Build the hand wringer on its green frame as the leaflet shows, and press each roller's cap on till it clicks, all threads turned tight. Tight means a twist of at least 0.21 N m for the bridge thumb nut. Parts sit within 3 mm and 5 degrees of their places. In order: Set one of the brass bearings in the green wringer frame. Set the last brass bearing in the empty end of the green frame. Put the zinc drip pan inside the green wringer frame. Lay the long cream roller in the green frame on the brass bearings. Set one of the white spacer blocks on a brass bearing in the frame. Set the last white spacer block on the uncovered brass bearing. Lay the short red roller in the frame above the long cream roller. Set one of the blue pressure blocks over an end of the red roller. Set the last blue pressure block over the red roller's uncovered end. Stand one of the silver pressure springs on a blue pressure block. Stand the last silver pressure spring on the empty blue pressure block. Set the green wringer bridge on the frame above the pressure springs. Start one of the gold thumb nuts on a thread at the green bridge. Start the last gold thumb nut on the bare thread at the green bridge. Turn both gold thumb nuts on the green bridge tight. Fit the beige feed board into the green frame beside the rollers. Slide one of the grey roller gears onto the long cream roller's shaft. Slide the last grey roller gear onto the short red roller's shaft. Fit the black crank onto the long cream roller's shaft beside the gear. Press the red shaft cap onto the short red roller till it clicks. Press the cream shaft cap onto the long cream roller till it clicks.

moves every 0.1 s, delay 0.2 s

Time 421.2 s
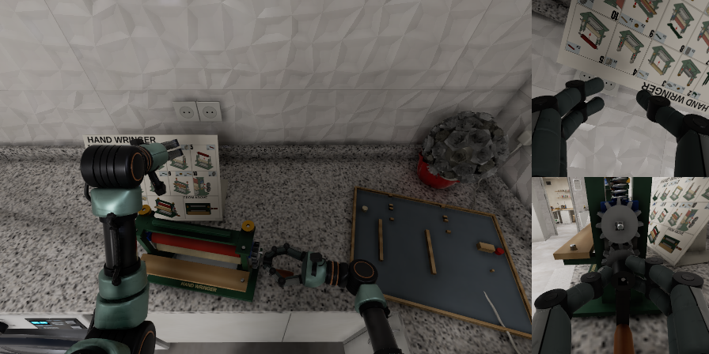C548 R502663321402505520520498598012t500485644i512513645m488515646e559632234 L435609369492562578406522473034t500526645i512475647m488475647e438628267 E500549

R496499499
R498499499
hold
Rm500478489
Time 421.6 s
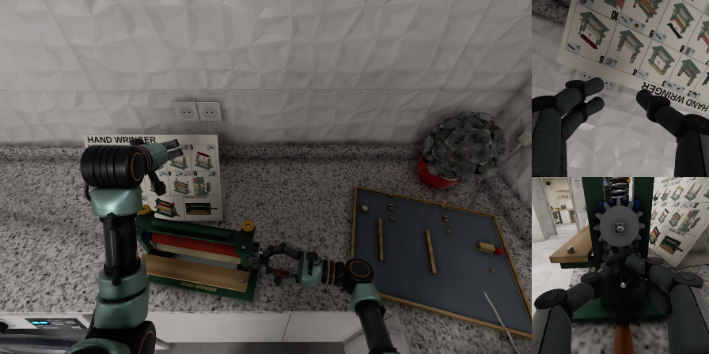C548 R500663321402505520520498598012t500485644i512513645m488515646e558632235 L435609369492562578406522473034t500526645i512475647m488475647e438628267 E500549

hold
Rt500511495i500492497m500488495
Rt500501500i500499500m500500501
Rt500499500i500501500m500502500
Rt500498500i500503500m500503500
Rt500497499i500504499m500503499
